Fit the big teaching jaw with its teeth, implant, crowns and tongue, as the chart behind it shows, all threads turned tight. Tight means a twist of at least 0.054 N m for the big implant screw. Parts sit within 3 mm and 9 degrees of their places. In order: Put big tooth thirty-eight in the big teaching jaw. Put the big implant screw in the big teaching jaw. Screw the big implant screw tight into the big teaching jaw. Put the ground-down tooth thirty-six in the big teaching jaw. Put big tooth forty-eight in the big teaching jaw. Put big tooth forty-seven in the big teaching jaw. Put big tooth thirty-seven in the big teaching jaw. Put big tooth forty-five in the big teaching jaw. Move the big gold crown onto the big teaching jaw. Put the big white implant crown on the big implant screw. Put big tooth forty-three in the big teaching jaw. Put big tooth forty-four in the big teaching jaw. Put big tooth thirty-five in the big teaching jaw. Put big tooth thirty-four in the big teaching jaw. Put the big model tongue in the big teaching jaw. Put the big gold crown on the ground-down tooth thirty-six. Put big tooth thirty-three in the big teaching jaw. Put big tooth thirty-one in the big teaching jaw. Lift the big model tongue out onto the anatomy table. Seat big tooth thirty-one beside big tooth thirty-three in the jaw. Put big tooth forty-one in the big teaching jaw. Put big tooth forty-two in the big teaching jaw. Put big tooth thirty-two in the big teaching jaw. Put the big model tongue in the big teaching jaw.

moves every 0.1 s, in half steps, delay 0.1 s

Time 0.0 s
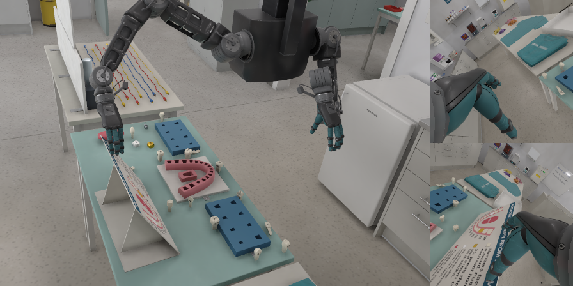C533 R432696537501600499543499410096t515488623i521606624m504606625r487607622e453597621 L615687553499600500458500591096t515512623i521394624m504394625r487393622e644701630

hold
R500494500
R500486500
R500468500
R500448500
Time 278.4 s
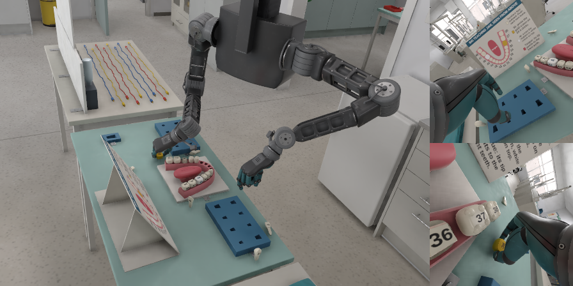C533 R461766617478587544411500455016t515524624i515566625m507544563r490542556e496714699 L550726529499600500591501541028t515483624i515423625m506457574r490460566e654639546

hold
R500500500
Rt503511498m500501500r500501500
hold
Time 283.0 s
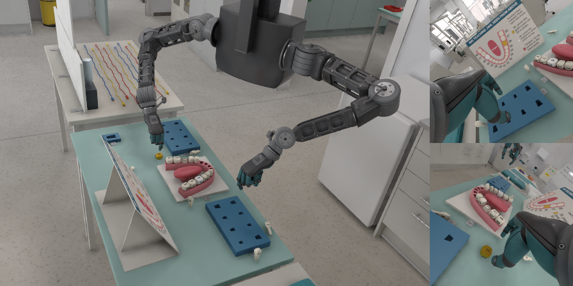C533 R460753617500600499545499411032t515514624i515579625m507544574r490540566e440671721 L550726529499600500591501541028t515483624i515423625m506457574r490460566e654639546

R511554508t500504500i500496500r500499500
R506548504500498500500t500504500i500496500r500500499
R502542504t500499500i500499500r500500501
R500530500t500499500
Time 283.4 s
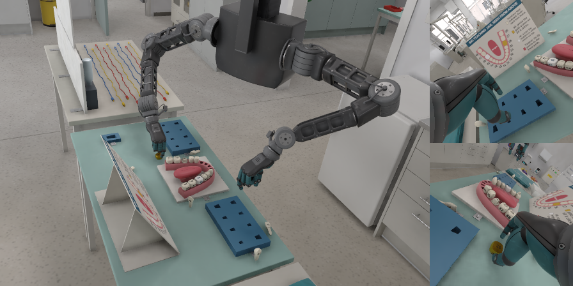C533 R461763618500600499547499412026t515519624i515575625m507544574r490540566e443677720 L550726529499600500591501541028t515483624i515423625m506457574r490460566e654638546

R500518500t500499500i500501500
hold
hold
Rt500505500i500495500r500500499
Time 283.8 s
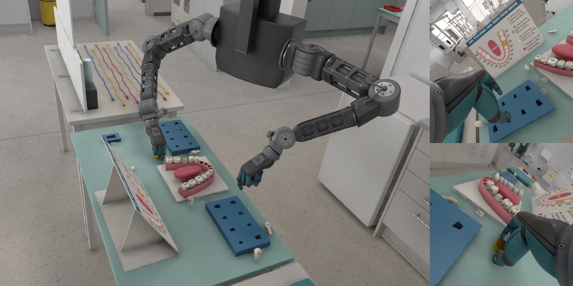C533 R461766618500600499547499412027t515518624i515576625m507544574r490540567e444678719 L550726529499600500591501541028t515483624i515423625m506457574r490460566e654638546

hold
Ri500495500
Rt500504500i500495500
Ri500495500
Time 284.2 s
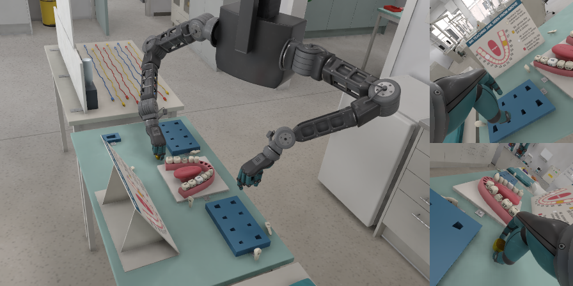C533 R461766618500600499547499411019t515523624i515570625m507544574r490540566e444678719 L550726529499600500591501541028t515483624i515423625m506457574r490460566e654638546

Rt500504500i500495500
Rt500504500i500495500
Rt500501499i500497499
Rt501505499i501493498m500500499r500500499
Rt501510498i502490497m500500497r500500497
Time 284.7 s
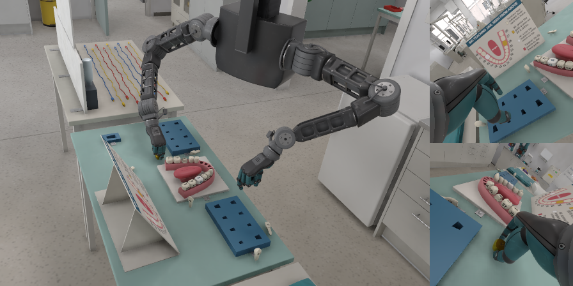C533 R461766618500600499547499411016t515524624i515566626m507544574r490540566e444678719 L550726529499600500591501541028t515483624i515423625m506457574r490460566e654638546

Rt501512497i502490497
Ri501489497m500500497r500500497
Rt501512497m500500497r500500497
Rm500500497
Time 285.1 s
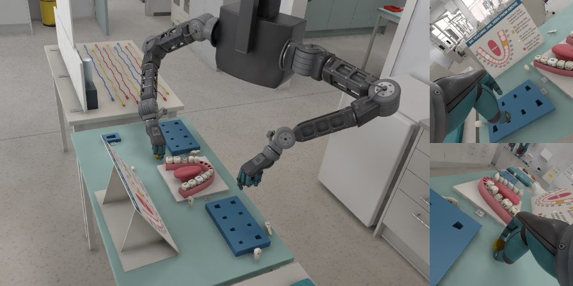C533 R461766618500600499547499411014t515525624i516565625m507544571r490540563e444678719 L550726529499600500591501541028t515483624i515423625m506457574r490460566e654638546

Rm500500497r500501497
hold
R500490500m500500497r500501497
R500476500
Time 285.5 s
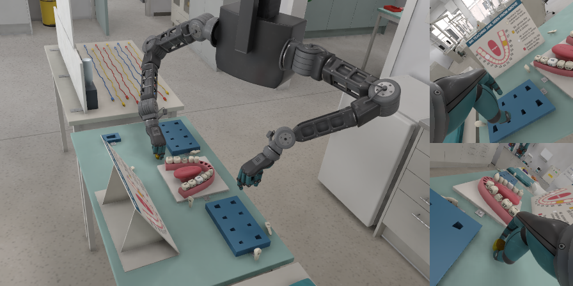C533 R461765618500600499546499411014t515526624i515565625m507544567r490541559e443678720 L550726529499600500591501541028t515483624i515423625m506457574r490460566e654639546

R497456499t500511498m500500497r500501498
R500440500
R509428495500502500500
R521426487500506500500
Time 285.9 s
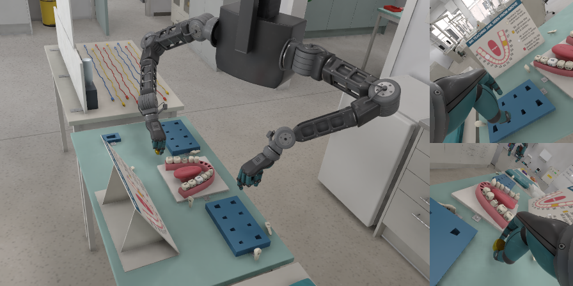C533 R461757618500600499546499411014t515525624i515565625m507544564r490542557e441673721 L550726529499600500591501541028t515483624i515423625m506457574r490460566e654638546

R541440475502512499500
R562458462502520499500
R583478447500526500500
R593494440500530500500
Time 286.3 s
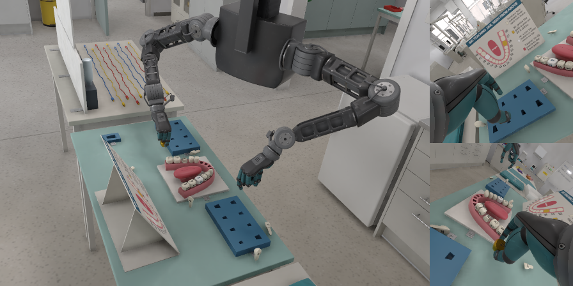C533 R469744613500600500539500408014t515525624i515565625m507544563r490542556e442674721 L550726529499600500591501541028t515483624i515423625m506457574r490460566e654639546

R588506444500530500500
R571512455498526501500
R548520471498516501500
R529524483500508500500
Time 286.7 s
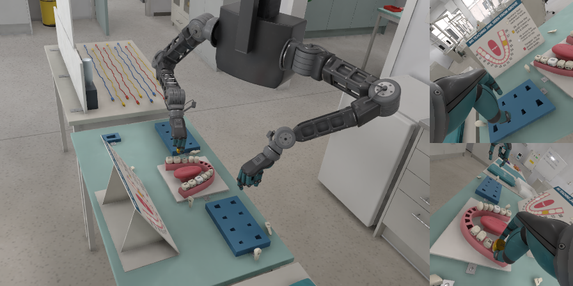C533 R487745602500600500519500402014t515525624i515565625m507544563r490542556e457696713 L550726529499600500591501541028t515483624i515423625m506457574r490460566e654638546

R512520492501504502500
R503514496
R500508500
hold
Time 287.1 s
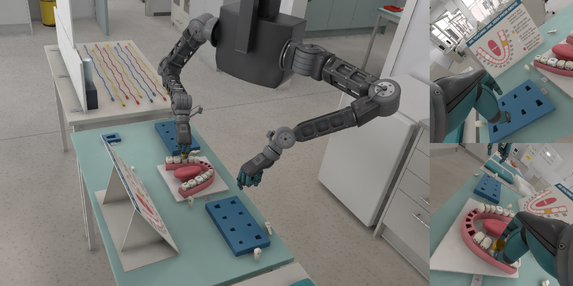C533 R491749600500600500515500401014t515525624i515565625m507544563r490542556e463700711 L550726529499600500591501541028t515483624i515423625m506457574r490460566e654638546

R500500500
hold
R498502501
R498506501
R500508500
